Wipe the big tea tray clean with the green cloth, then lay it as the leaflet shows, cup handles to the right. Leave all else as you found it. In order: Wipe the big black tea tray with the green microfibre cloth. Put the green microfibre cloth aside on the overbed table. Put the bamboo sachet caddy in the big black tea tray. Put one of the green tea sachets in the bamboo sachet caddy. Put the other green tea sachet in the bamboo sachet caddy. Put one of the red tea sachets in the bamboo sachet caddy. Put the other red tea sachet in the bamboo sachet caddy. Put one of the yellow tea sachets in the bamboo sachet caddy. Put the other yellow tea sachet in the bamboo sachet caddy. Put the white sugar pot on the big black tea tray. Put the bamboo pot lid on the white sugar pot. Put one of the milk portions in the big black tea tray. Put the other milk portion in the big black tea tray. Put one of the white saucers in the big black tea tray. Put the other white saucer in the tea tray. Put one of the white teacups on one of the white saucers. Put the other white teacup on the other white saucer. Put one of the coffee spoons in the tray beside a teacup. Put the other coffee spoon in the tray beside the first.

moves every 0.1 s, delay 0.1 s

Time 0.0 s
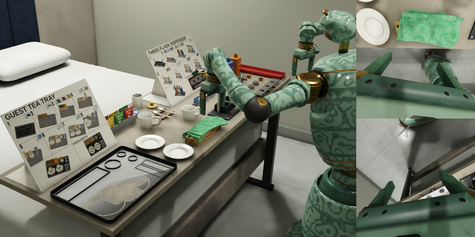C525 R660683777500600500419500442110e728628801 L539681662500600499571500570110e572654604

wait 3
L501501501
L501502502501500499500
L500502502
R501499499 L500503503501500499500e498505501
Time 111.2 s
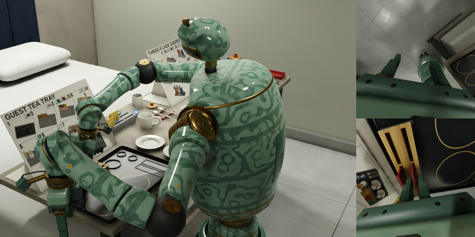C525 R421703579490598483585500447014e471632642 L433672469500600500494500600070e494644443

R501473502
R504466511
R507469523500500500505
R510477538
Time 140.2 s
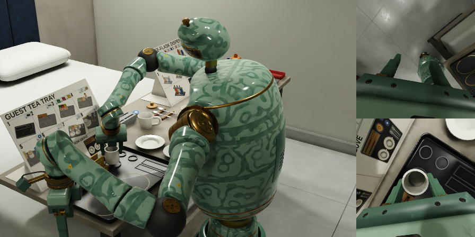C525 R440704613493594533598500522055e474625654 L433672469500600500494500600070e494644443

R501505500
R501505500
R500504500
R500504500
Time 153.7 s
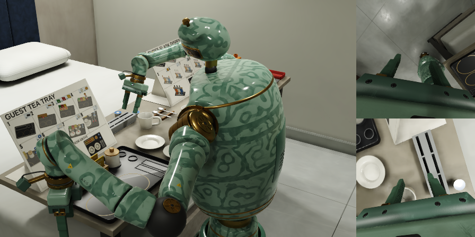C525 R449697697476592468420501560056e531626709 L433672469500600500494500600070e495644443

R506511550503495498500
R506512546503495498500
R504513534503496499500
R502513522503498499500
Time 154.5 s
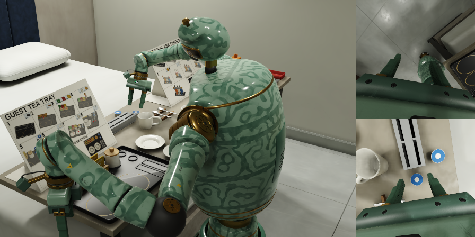C525 R452705722482594471416500554056e524631707 L433672469500600500494500600070e495644443

R501511501
R501521502
R501524501
R500519500
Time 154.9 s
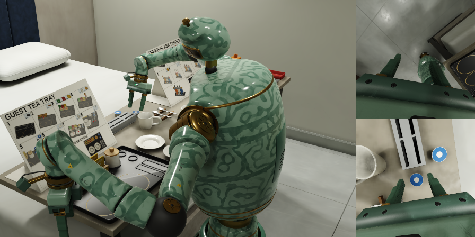C525 R452711722482594471416500554056e522634707 L433672469500600500494500600070e495644443

R500511500
hold
hold
R501499500500499500471
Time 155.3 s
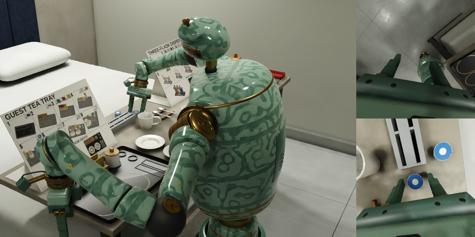C525 R452715722482594471416500554056e521636707 L433672469500600500494500600070e495644443

hold
hold
hold
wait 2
R500483498500500500490
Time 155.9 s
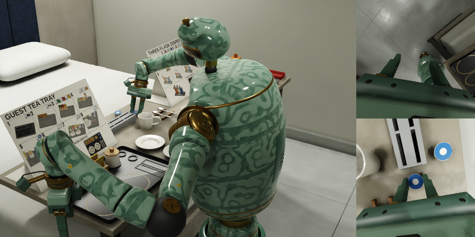C525 R452715722482594471415500553034e521636707 L433672469500600500494500600070e495644443

R500467494500498500500e508479503
R499460479500492500500
R498464464500487500500
R497475453500483499500
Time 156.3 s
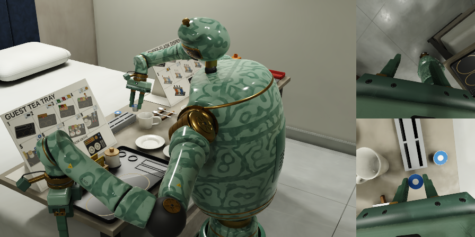C525 R451702716484594470412499547034e525627708 L433672469500600500494500600070e494645443

R497486448499481499500
R497495445499480500500
R497499445499480500500
R497502445499480500500e483495493
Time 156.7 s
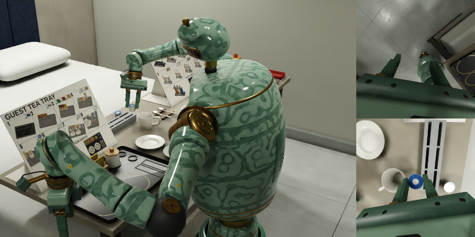C525 R450697695492594467402500521034e523624707 L433672469500600500494500600070e494645443

R497503445499480500500
R497503446500480500500
R497503446500480500500
R496502446500480500500
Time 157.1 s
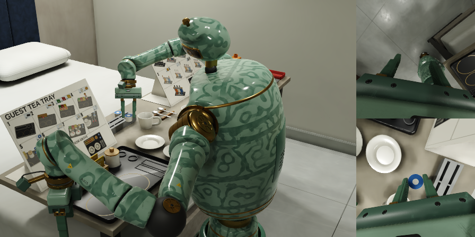C525 R449699672503594466400500492034e513623702 L433672469500600500494500600070e495644443

R496502447499480500500
R497504447499481500500
R497506448500481500500e468499476
R497510450500481500500e467501473
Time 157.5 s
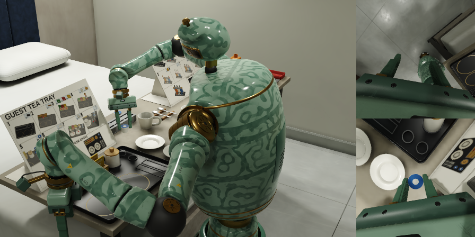C525 R447700649513594468407500463034e500622693 L433672469500600500494500600070e495644443

R497515453500482500500
R498519466499488500500
R498518481499493501500
R500511493
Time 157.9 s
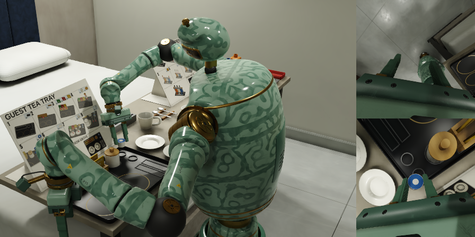C525 R446707632520594472417500444034e490626684 L433672469500600500494500600070e494645443

hold
hold
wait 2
R500500501
hold
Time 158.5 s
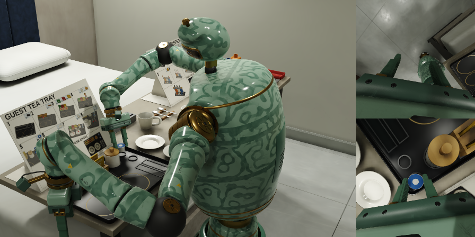C525 R446709631519594472418499442034e490627684 L433672469500600500494500600070e494645443

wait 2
R501500500
R501502500
R501505499
R501505499
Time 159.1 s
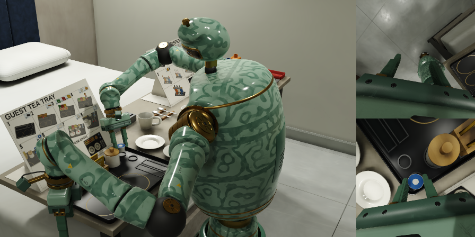C525 R446710631519594472418499442034e490628684 L433672469500600500494500600070e494645443

R501505500
R501505500
R501506500
R500505500
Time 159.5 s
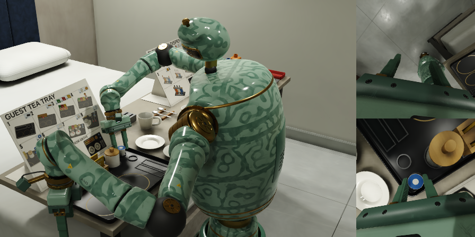C525 R446712631519594472418500442034e489629684 L433672469500600500494500600070e494645443

R500504500
hold
R501500500501499500511
hold
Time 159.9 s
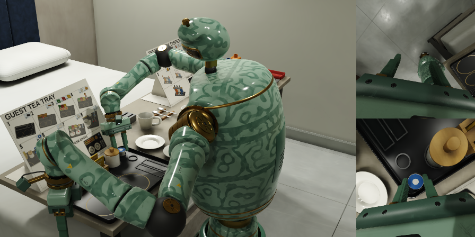C525 R446714631520594472418500442040e489630683 L433672469500600500494500600070e494645443

R500499500500500500500
hold
hold
hold
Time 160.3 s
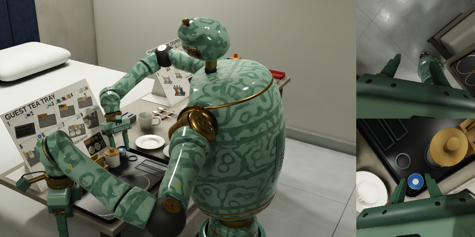C525 R446714631520594472419500442045e489630683 L433672469500600500494500600070e494645443

R501486500
R503472500
R512465495500502500500
R522468490500504500511
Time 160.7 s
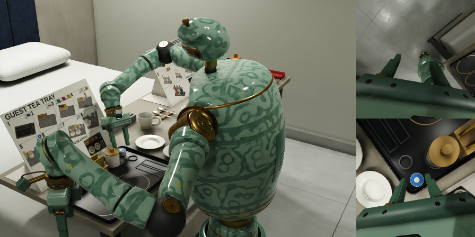C525 R448704630519594472418500443045e491624685 L433672469500600500494500600070e494645443

R523480496501509501500
R518493506502515501500
R509500515502518500500
R502501520502519500500
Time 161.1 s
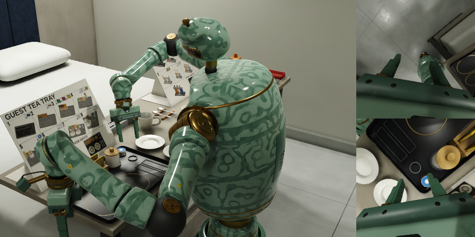C525 R456699632513595471409500460056e499620692 L433672469500600500494500600070e494645443

R497500524503519501500
R495500526503519501500e515495510
R494500526503519501500
R494500526503520500500
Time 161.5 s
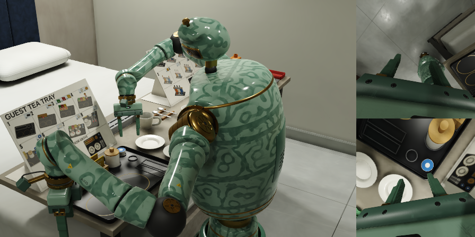C525 R453700642503596473401500487056e506619697 L433672469500600500494500600070e495644443

R493501527503520500500
R492500528503519500500
R492500528503519500500
R493500528503519500500
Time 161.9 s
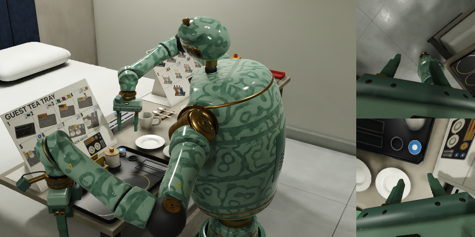C525 R450700654496597477401500516056e510619700 L433672469500600500494500600070e495644443

R492500529503519500500
R492500529503519499500
R492500528503519499500
R492500528503519499500
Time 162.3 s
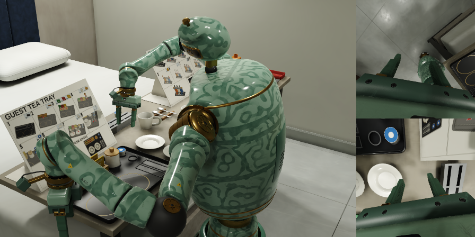C525 R446700666492598483410500543056e513619702 L433672469500600500494500600070e495644443

R492500529503519499500
R492500529503519499500
R492500529502519498500
R492500529502519498500
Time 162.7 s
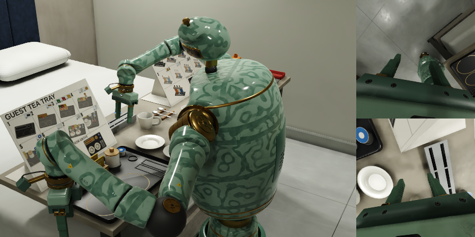C525 R443700678490599489426500567056e514620702 L433672469500600500494500600070e495644443

R492500529502519498500
R493500529503520498500
R493500528502519498500
R493500528502519498500
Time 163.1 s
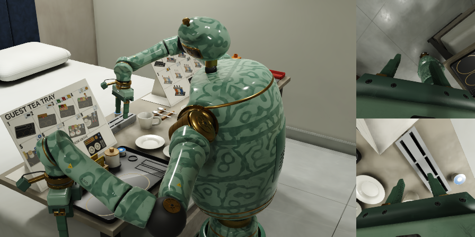C525 R439701691491599494448501585056e512621701 L433672469500600500494500600070e495644443

R492500528502519498500
R492500528502519498500
R493500528501519498500
R493501528501519498500
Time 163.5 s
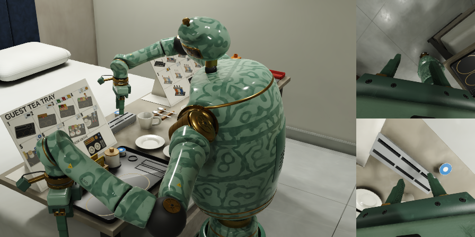C525 R436701703494600498474501597056e508623699 L433672469500600500494500600070e495644443

R493502528501519497500
R493502528501519497500
R493504527501519498500
R493505525501518498500
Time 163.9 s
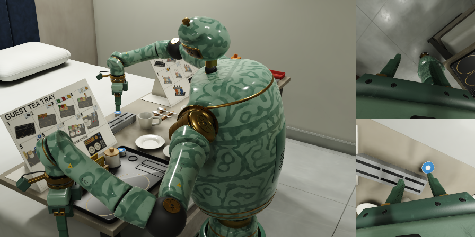C525 R433703715498600499502501600056e501627695 L433672469500600500494500600070e495644443

R495507520501514498500
R496508513501509499500
R498506507
R500502502500501500500
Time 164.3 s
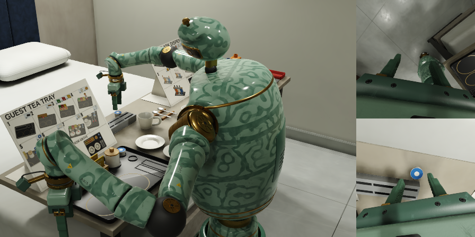C525 R431706721500600500517500599056e494634689 L433672469500600500494500600070e495644443

hold
hold
R499509502
R499519503
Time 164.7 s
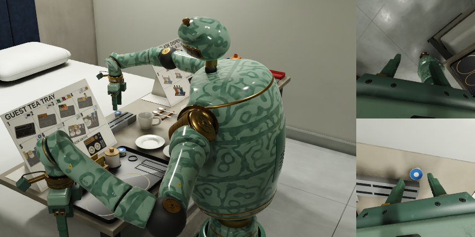C525 R431707721500600500517500599056e493636688 L433672469500600500494500600070e495644443

R499522502
R500518501
R500510500
hold
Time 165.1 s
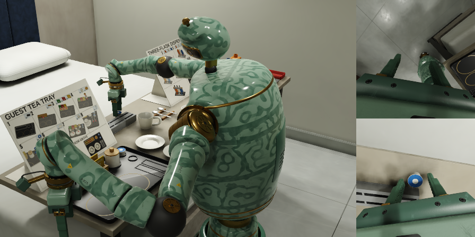C525 R431715722500600500517500599056e490643684 L433672469500600500494500600070e495644443

hold
R501499500501500500471
hold
hold
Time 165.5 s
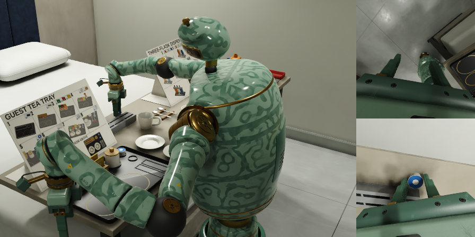C525 R431715722500600500517499599034e491642685 L433672469500600500494500600070e495644443

hold
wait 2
R502482499500500500490
R505467497
R515466490500499500500
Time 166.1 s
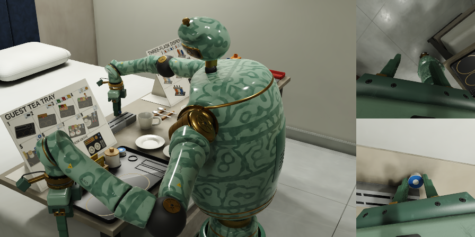C525 R431710721500600501517499599034e494635689 L433672470500600500494500600070e495644443

R525476481
R529485471499496500500e541475529
R528493460499491499500e537487522
R524498451499486499500
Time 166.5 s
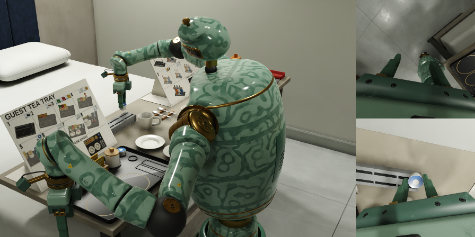C525 R441701712499600501512499599034e511624701 L433672469500600500494500600070e494645443

R519500447499483499500
R515502445499481499500
R512502445499480499500
R510502446499480500500
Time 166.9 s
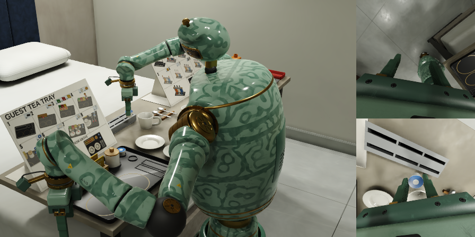C525 R448701690500600501487499599034e515621703 L433672469500600500494500600070e494645443

R509502447499480500500
R508502448499480499500
R507502448499481499500
R506502448499481500500
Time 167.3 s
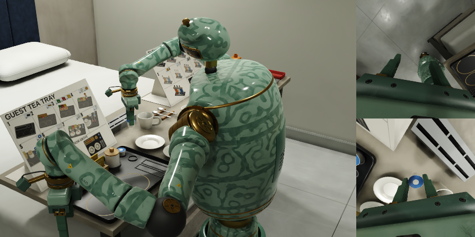C525 R452702668500600501459499591034e510620700 L433672469500600500494500600070e494645443

R506501448500480500500e477495484
R507501448500480500500e475495481
R507503449499480500500e474496478
R507505450499481500500e473501476
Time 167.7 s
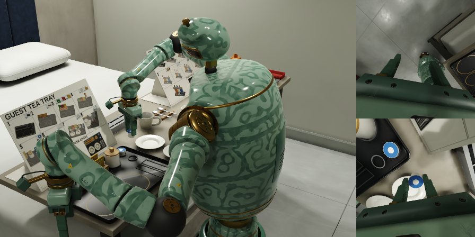C525 R455703646500600501434499576034e499618692 L433672469500600500494500600070e494644443

R507508451500481500500
R505512458500484500500
R504514470499489500500
R503513483499494500500
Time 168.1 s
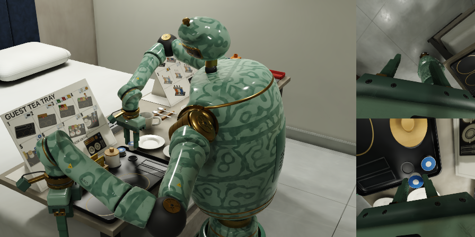C525 R457707626500600501418499557034e489621682 L433672469500600500494500600070e495644443

R501507494
hold
hold
hold
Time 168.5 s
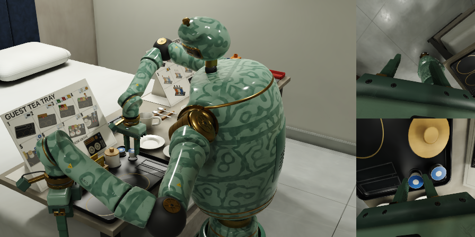C525 R458710624500600500416500554034e488622681 L433672469500600500494500600070e495644443

R500501500
R500504499
R500505499
R500505499
R500505500
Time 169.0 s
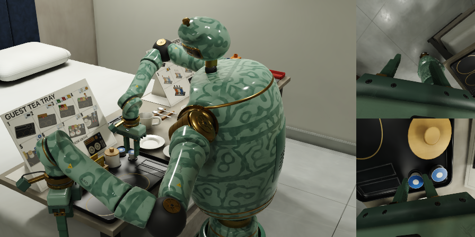C525 R458712623500600500416500554034e487624681 L433672469500600500494500600070e495644443

R500506500
hold
R501501500500499500511
R500500500500500500500
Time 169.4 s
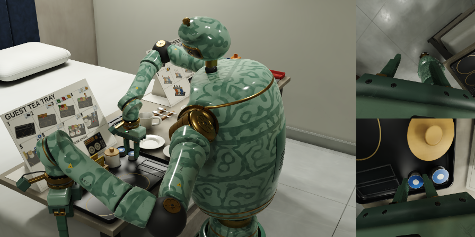C525 R458713623500600500416500554040e487624680 L433672469500600500494500600070e495644443

hold
hold
R501499500
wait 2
R501485500
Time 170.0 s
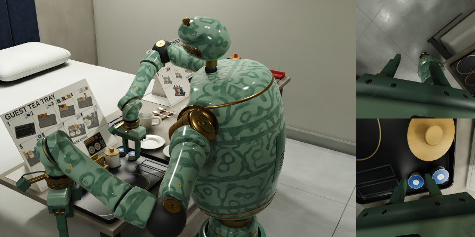C525 R458713623500600500416500554045e487624680 L433672469500600500494500600070e495644443

R502473500499499499500
R508472501497494495500
R515479502495489491477
R517486503495486489500
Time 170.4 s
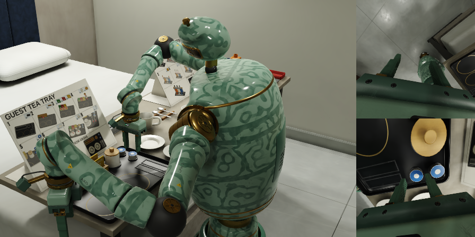C525 R460704624504600497413505549045e490619683 L433672469500600500494500600070e495644443

R519493504495486488500
R519497504495486487500
R519499504496485487500
R519500504497485487500
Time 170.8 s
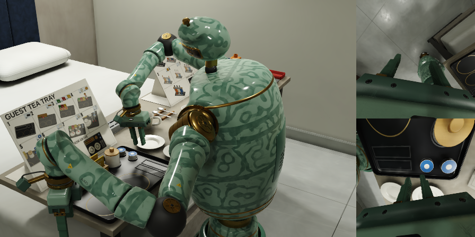C525 R467701625523597493407524529022e492619685 L433672469500600500494500600070e495644443

R520500504497486487500
R519500505498486487500
R519501506499486487500
R519502506500486487500
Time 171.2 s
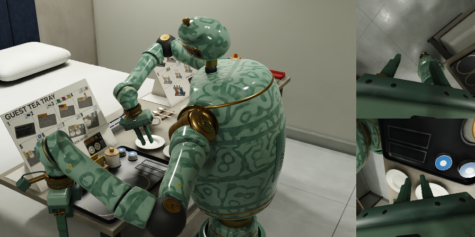C525 R475701627541591496409542507022e490619682 L433672469500600500494500600070e495644443

R519502506500486487500
R518504506501486487500
R516505506502487488500
R512508505502489491500
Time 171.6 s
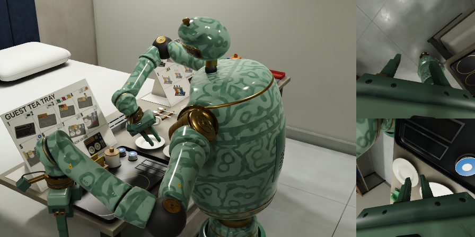C525 R483703630558581507419558490022e485621677 L433672469500600500494500600070e495644443

R509509504501493494500
R505506502500496497500
R502502501500499499500
hold
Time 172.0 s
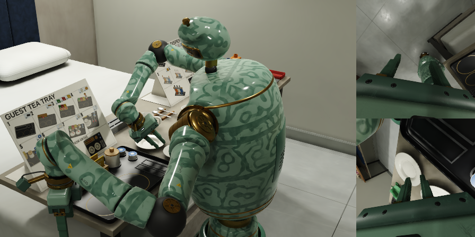C525 R486706631563577514425564483022e484623675 L433672469500600500494500600070e495644443

hold
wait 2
R501500499
hold
hold
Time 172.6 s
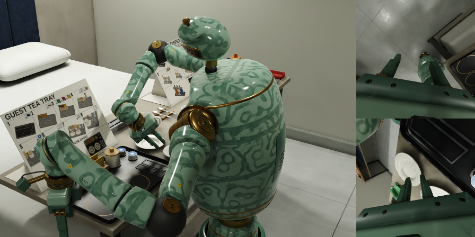C525 R486706631563577514425564483022e483623675 L433672469500600500494500600070e495644443

hold
R504509501
R509517503
R510519503
R509516503501499500500
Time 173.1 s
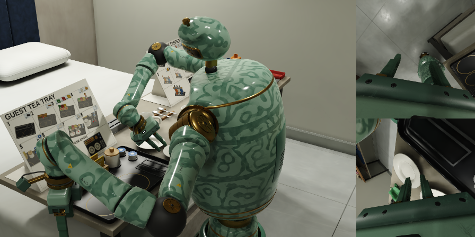C525 R489710632563576514425564483022e484627675 L433672469500600500494500600070e495644443

R509511502
R509506502500500500500
R506503501
hold
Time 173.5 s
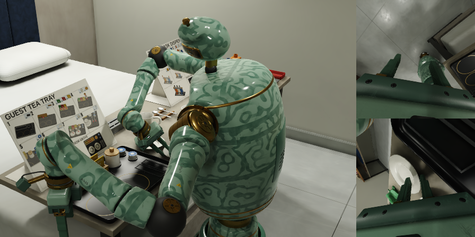C525 R492715633563576514425565484022e484629676 L433672469500600500494500600070e495644443

R502501500500500500478
hold
hold
hold
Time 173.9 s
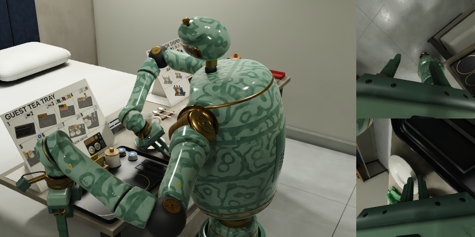C525 R492714633563576514426565484011e484629676 L433672469500600500494500600070e495644443

hold
hold
R500489500
R500476500
